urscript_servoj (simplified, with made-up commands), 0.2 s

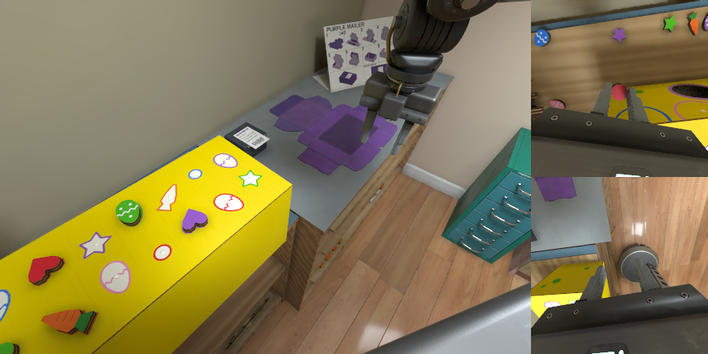R joints 142 48 -130 120 -75 28 28, 436 -364 350, 0 0 -100, -81 -59 0, 50. L joints 120 57 -120 114 -74 3 -26, 498 413 249, 18 3 -98, 16 -99 0, 27. Torso joints 759. Base. Head -18 47. Camera 126 -25 674, 65 -21 -73, -31 -95 0
right: servoj([2.4706, 0.8331, -2.2745, 2.0936, -1.3113, 0.4969, 0.4872])
right: rq_move(139)
left: servoj([2.0948, 0.9956, -2.1025, 1.9863, -1.2990, 0.0534, -0.4620])
left: rq_move(193)
set_torso([0.759])
set_base([0.000, 0.000, 0.0000])
set_head([-0.3162, 0.8171])

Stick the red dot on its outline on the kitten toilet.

right: servoj([2.4715, 0.8327, -2.2746, 2.0918, -1.3118, 0.4983, 0.4856])
left: servoj([2.2371, 0.8883, -2.0967, 2.1418, -1.2701, 0.1922, -0.5280])
left: rq_move(201)
set_torso([0.758])
set_base([0.000, 0.000, 0.0002])
